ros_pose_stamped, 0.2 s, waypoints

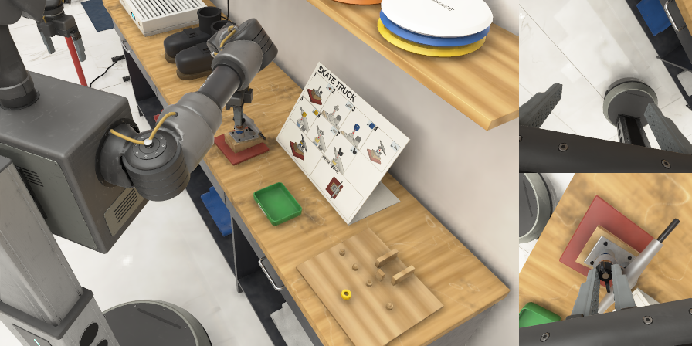R 630 -143 118, 0 0 -100, 98 21 0, 18. L 509 376 305, 0 0 -100, 0 -100 0, 110. Base. Camera -386 -660 1024, 64 28 -71, 40 -92 -1
right_pose: {position: {x: 0.6300, y: -0.1434, z: 0.1184}, orientation: {x: 0.629, y: 0.778, z: -0.001, w: 0.000}}
right_gripper: {position: 0.0175}
left_pose: {position: {x: 0.5093, y: 0.3760, z: 0.3048}, orientation: {x: 1.000, y: 0.000, z: 0.000, w: 0.000}}
left_gripper: {position: 0.1100}
base: {forward: 0.0000, left: 0.0000, turn_left: 0.000}

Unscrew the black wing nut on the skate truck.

right_pose: {position: {x: 0.6303, y: -0.1434, z: 0.1180}, orientation: {x: 0.631, y: 0.776, z: -0.001, w: 0.000}}
right_gripper: {position: 0.0432}
left_pose: {position: {x: 0.5093, y: 0.3763, z: 0.3049}, orientation: {x: 1.000, y: 0.000, z: 0.000, w: 0.000}}
